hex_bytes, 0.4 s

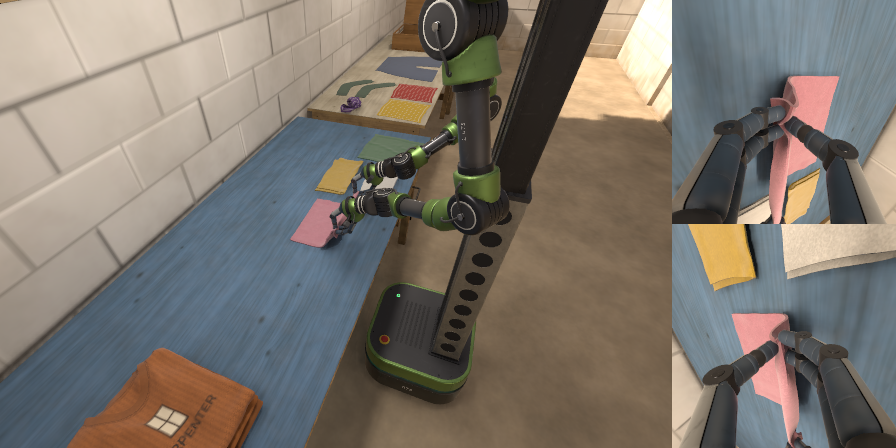R 75 830 1121, -44 88 18, 81 48 -33, 0, tips 0 -14 145, 12 3 146, -12 2 147. L -9 831 911, -44 88 18, -81 -48 33, 0, tips 0 9 145, 12 -7 147, -12 -6 146. Base. Camera 1725, -1 67 75, 100 2 0

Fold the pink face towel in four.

8089A3863880800804FFF80080080080080080080080080080265786779980B807FFF800800800800800800800800800800800800
